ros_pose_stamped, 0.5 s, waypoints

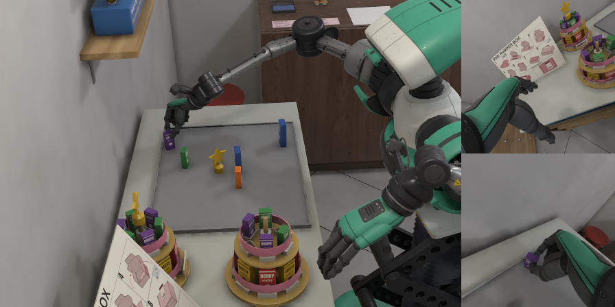R 653 -426 62, 36 18 -92, 44 -90 0, 5, tips 18 32 124, 17 61 124, 6 44 74, -10 40 66, -21 39 60. L 351 382 260, 0 0 -100, -100 0 0, 96, tips 15 12 123, 21 -106 124, 4 -106 125, -13 -107 122, -28 -104 102. Base. Camera 632 1090 1009, -8 -82 -57, -99 14 -6
right_pose: {position: {x: 0.6534, y: -0.4261, z: 0.0621}, orientation: {x: -0.954, y: -0.220, z: -0.201, w: 0.046}}
right_gripper: {position: 0.0055}
right_thumb: {thumb_x: 0.0183, thumb_y: 0.0319, thumb_z: 0.1245}
right_index: {index_x: 0.0171, index_y: 0.0612, index_z: 0.1244}
right_middle: {middle_x: 0.0063, middle_y: 0.0436, middle_z: 0.0741}
right_ring: {ring_x: -0.0096, ring_y: 0.0403, ring_z: 0.0663}
right_little: {little_x: -0.0212, little_y: 0.0391, little_z: 0.0601}
left_pose: {position: {x: 0.3514, y: 0.3822, z: 0.2601}, orientation: {x: 0.707, y: -0.707, z: -0.003, w: 0.000}}
left_gripper: {position: 0.0960}
left_thumb: {thumb_x: 0.0151, thumb_y: 0.0120, thumb_z: 0.1231}
left_index: {index_x: 0.0211, index_y: -0.1057, index_z: 0.1242}
left_middle: {middle_x: 0.0040, middle_y: -0.1062, middle_z: 0.1253}
left_ring: {ring_x: -0.0125, ring_y: -0.1069, ring_z: 0.1215}
left_little: {little_x: -0.0281, little_y: -0.1044, little_z: 0.1022}
base: {forward: 0.0000, left: 0.0000, turn_left: 0.000}

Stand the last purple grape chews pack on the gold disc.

right_gripper: {position: 0.0000}
right_thumb: {thumb_x: 0.0194, thumb_y: 0.0390, thumb_z: 0.1242}
right_index: {index_x: 0.0180, index_y: 0.0567, index_z: 0.1224}
right_middle: {middle_x: 0.0063, middle_y: 0.0435, middle_z: 0.0735}
right_little: {little_x: -0.0210, little_y: 0.0391, little_z: 0.0602}
left_pose: {position: {x: 0.3513, y: 0.3821, z: 0.2601}, orientation: {x: 0.707, y: -0.707, z: -0.003, w: 0.000}}
base: {forward: 0.0001, left: 0.0001, turn_left: 0.000}
